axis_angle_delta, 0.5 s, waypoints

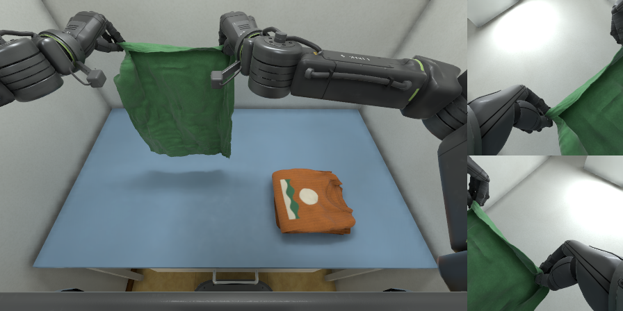R 575 23 1273, 67 24 -71, 67 24 71, 0, tips 12 32 105, 18 43 106, 4 42 106, -10 38 102, -23 40 92. L 576 251 1274, 69 -16 -70, -69 15 -71, 0, tips 10 -35 105, 21 -38 104, 2 -43 106, -11 -38 103, -23 -39 92. Base. Head 0 55. Camera 120 5 1499, 58 0 -81, 0 -100 0

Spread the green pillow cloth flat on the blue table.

right position: 0.6 -0.2 -0.2; rotation: -0.21 0.87 -0.44 1.0; thumb: 0.2 1.7 -0.6; index: -0.1 -0.9 -0.3; middle: 0.0 -0.4 -0.3; ring: 0.0 0.0 0.0; little: 0.0 0.0 0.0
left position: 0.6 -0.2 -0.2; rotation: 0.34 0.71 0.62 0.8; thumb: 0.4 -1.8 -0.7; index: -0.5 0.7 -0.4; middle: 0.1 0.6 -0.3; ring: 0.0 0.0 0.0; little: 0.0 0.0 0.0
base: -0.3 0.1 0.5
